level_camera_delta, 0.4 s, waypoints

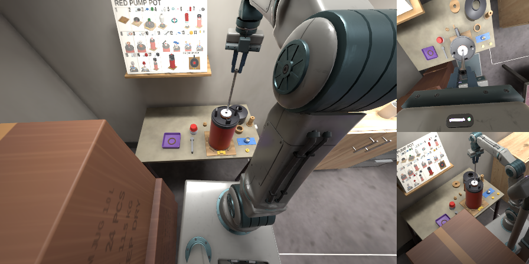R 148 272 495, 0 100 -1, 98 -1 -18, 17. Base. Head 2 54. Camera 1512, 0 81 58, 100 0 0

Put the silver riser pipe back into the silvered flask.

R500506501500500500494 B500500500
